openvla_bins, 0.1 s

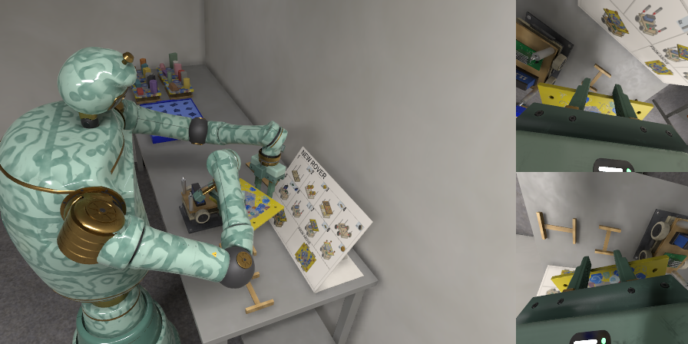R -90 136 1154, 1 76 65, -72 -44 53, 42. L 18 66 1248, -12 83 54, 73 45 -52, 42. Base. Camera 1008, 6 -80 -59

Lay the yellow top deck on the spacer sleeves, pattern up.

128 128 128 128 128 128 98 128 128 128 128 128 128 97 128 128 128
